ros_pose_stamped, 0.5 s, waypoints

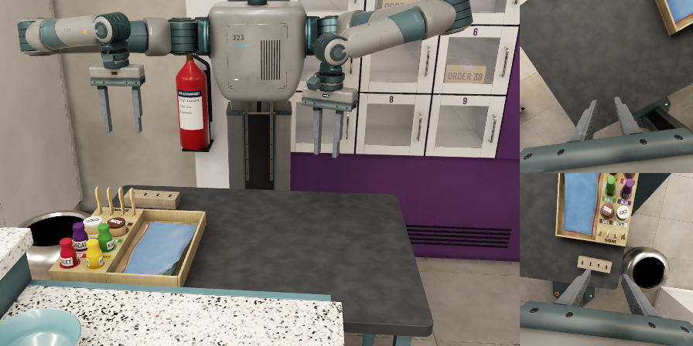R 475 -348 243, 1 0 -100, -8 -100 0, 70. L 529 185 199, 1 -1 -100, -43 -91 0, 38. Base. Camera 1843 41 731, -91 -2 -41, -2 100 -1
right_pose: {position: {x: 0.4750, y: -0.3477, z: 0.2426}, orientation: {x: -0.999, y: 0.038, z: -0.005, w: 0.001}}
right_gripper: {position: 0.0697}
left_pose: {position: {x: 0.5287, y: 0.1851, z: 0.1991}, orientation: {x: 0.976, y: -0.218, z: 0.005, w: 0.002}}
left_gripper: {position: 0.0384}
base: {forward: 0.0000, left: 0.0000, turn_left: 0.000}

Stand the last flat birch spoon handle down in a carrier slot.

right_pose: {position: {x: 0.4493, y: -0.3557, z: 0.2574}, orientation: {x: -0.999, y: 0.038, z: 0.001, w: 0.003}}
right_gripper: {position: 0.0696}
left_pose: {position: {x: 0.5287, y: 0.1849, z: 0.1991}, orientation: {x: 0.976, y: -0.218, z: 0.005, w: 0.002}}
base: {forward: -0.0001, left: 0.0000, turn_left: 0.000}
